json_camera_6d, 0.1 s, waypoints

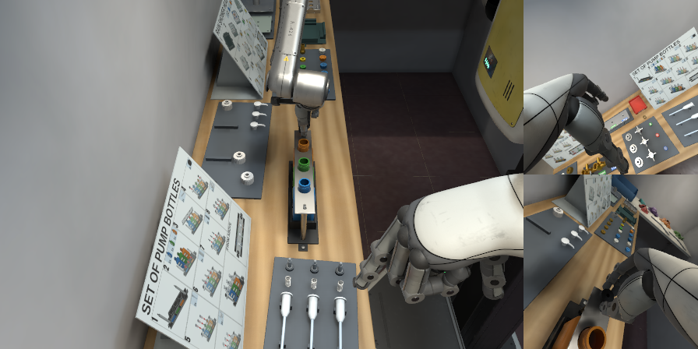R 119 -131 1213, 4 71 70, 10 -70 70, 19, tips 16 33 134, 26 68 135, 7 67 135, -11 46 60. L 159 102 417, 4 71 70, 100 0 -6, 74, tips 9 10 133, 16 -112 134, 6 -47 80, -11 -44 72. Base. Camera 1760, -4 -71 -70
{"right": {"position": [0.119, -0.131, 1.213], "rotation": [-0.994, -0.042, 0.105, 0.104, -0.703, 0.703], "gripper": 0.019, "thumb": [0.016, 0.033, 0.134], "index": [0.026, 0.068, 0.135], "middle": [0.007, 0.067, 0.135], "ring": [-0.011, 0.046, 0.060]}, "left": {"position": [0.159, 0.102, 0.417], "rotation": [0.043, -0.705, 0.708, 0.998, 0.002, -0.060], "gripper": 0.074, "thumb": [0.009, 0.010, 0.133], "index": [0.016, -0.112, 0.134], "middle": [0.006, -0.047, 0.080], "ring": [-0.011, -0.044, 0.072]}, "base": [0.000, 0.000, 0.000]}

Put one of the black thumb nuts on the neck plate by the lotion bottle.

{"right": {"position": [0.119, -0.129, 1.215], "rotation": [-0.993, -0.052, 0.101, 0.108, -0.706, 0.700], "gripper": 0.003, "thumb": [0.014, 0.042, 0.132], "index": [0.025, 0.063, 0.134], "middle": [0.007, 0.064, 0.134], "ring": [-0.011, 0.046, 0.060]}, "left": {"position": [0.159, 0.102, 0.417], "rotation": [0.044, -0.704, 0.709, 0.998, 0.003, -0.059], "gripper": 0.074, "thumb": [0.009, 0.010, 0.133], "index": [0.018, -0.113, 0.135], "middle": [0.006, -0.047, 0.081], "ring": [-0.011, -0.044, 0.072]}, "base": [0.000, 0.001, 0.000]}
